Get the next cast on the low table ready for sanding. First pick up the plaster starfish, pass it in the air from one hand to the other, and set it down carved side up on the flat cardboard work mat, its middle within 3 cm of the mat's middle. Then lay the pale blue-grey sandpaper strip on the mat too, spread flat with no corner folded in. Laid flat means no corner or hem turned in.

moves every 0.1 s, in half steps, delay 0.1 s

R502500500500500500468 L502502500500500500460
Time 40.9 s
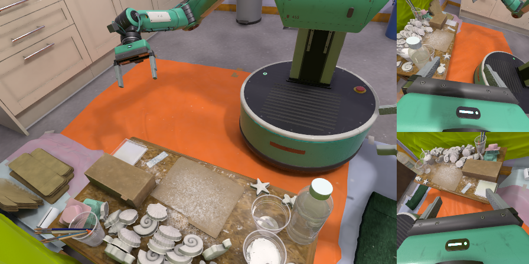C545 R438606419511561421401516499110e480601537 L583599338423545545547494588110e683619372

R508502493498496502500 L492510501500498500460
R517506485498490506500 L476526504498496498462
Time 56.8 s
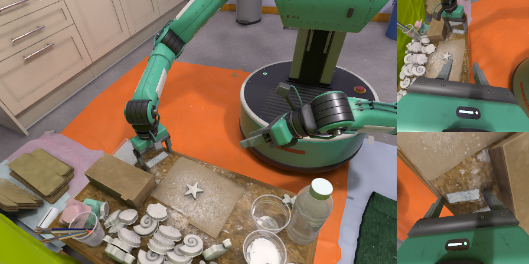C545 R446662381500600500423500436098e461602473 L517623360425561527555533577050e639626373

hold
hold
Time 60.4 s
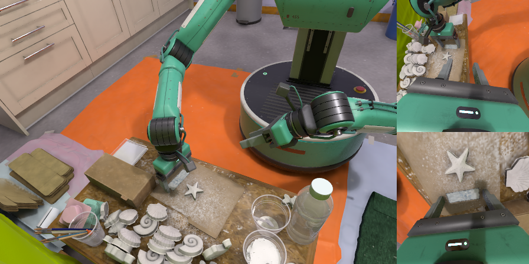C545 R466660359500600500436500423096e468603452 L517623360425561527555533577050e639626374

R511432515483500509500e479496542
R512444523475500514500
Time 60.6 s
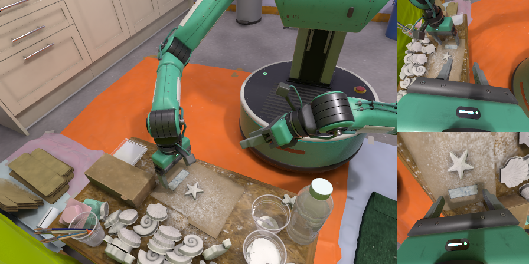C545 R466653359498600497436496423096e466602454 L517623360425561527555533577050e639626373

R516462527471500518500
R516470529469500518500
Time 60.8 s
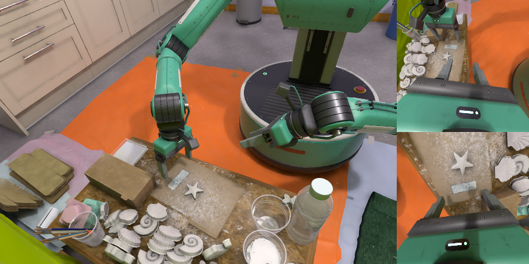C545 R468646361493599488436486424096e464602461 L517623360425561527555533577050e639626373

R516472525471500516500
R513478519479500512500
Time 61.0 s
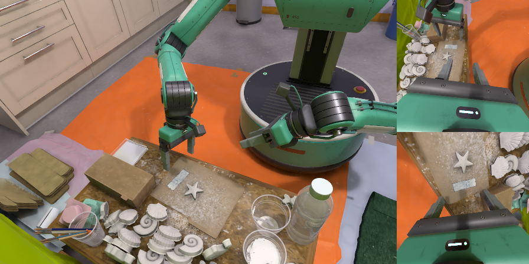C545 R469643365485596476438472427096e462603469 L517623360425561527555533577050e639626373

R509486513487500509500
R505494508492500505500
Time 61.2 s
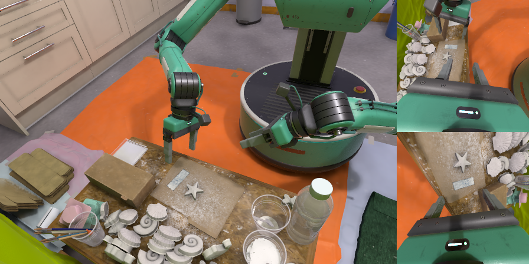C545 R471640367481593468439463430096e462603475 L517623360425561527555533577050e639626373

hold
R500500500
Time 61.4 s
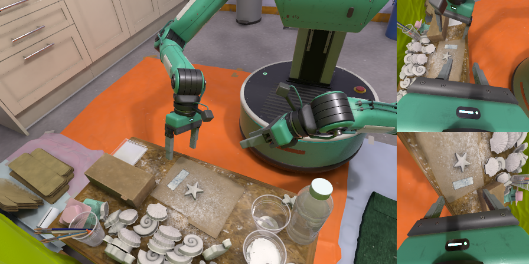C545 R471639368479591465440460431096e461603477 L517623360425561527555533577050e639626373

hold
hold
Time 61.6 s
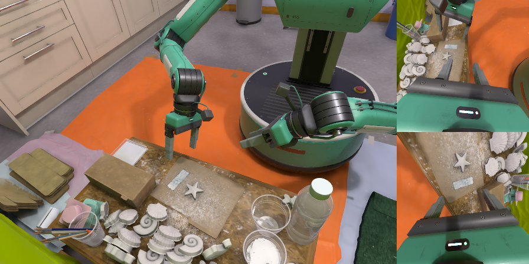C545 R471639368479591465440460431096e461603477 L517623360425561527555533577050e639626373

hold
hold
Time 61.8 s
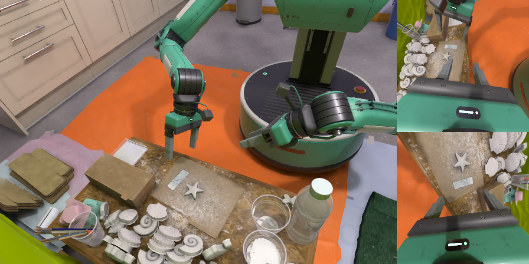C545 R471639368479591465440460431096e461602477 L517623360425561527555533577050e639626373

hold
hold
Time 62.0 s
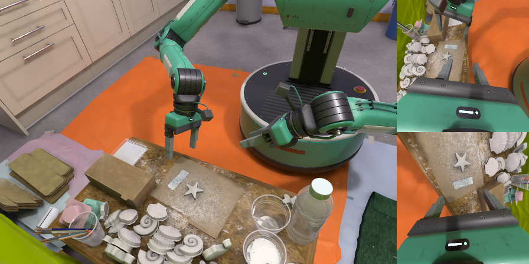C545 R471639368479591465440460431096e461602477 L517623360425561527555533577050e639626373

hold
hold
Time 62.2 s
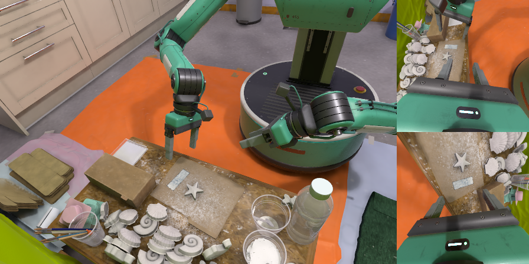C545 R471639368479591465440460431096e461602477 L517623360425561527555533577050e639626373

done
